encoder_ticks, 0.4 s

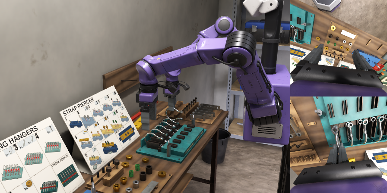R joints 147 14 10 107 -11 -52 45, 492 -238 123, 0 0 -100, 20 98 0, 8. L joints 163 29 14 103 -10 -82 43, 479 284 261, 0 0 -100, 0 100 0, 94. Torso joints 719. Base. Camera 177 1411 759, 26 -91 -32, -96 -26 -2
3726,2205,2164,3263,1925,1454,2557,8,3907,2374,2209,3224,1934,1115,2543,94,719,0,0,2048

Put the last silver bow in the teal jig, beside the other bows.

3689,2197,2159,3260,1908,1498,2548,5,3907,2374,2209,3224,1934,1115,2543,94,720,0,0,2048
